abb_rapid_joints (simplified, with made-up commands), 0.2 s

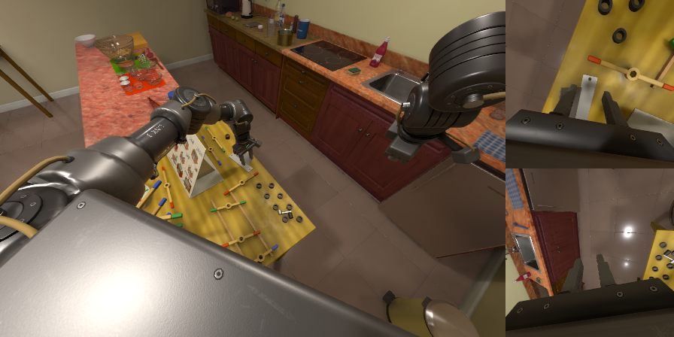R joints 128 16 -123 117 -75 0 117, 547 -222 421, 41 -29 -86, -81 32 -49, 26. L joints 79 17 -123 47 -53 25 -163, 622 262 76, -7 -16 -98, -93 37 0, 48. Torso joints 936. Base. Head 22 54. Camera 118 28 763, 55 22 -81, 37 -93 0
T_ROB_R: MoveAbsJ [128.1,16.0,-123.2,117.1,-74.8,0.0,116.6], v10, fine, tool0;
T_ROB_R: g_MoveTo 25.8;
T_ROB_L: MoveAbsJ [78.9,17.2,-122.6,46.7,-52.7,25.0,-163.4], v10, fine, tool0;
T_ROB_L: g_MoveTo 47.6;
Set_torso [936.4];
Set_base [0.0,0.0,0.0];
Set_head [22.0,54.0];

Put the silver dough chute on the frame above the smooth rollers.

T_ROB_L: MoveAbsJ [78.0,15.3,-123.4,48.8,-52.8,16.5,-159.9], v80, fine, tool0;
Set_head [21.9,54.0];
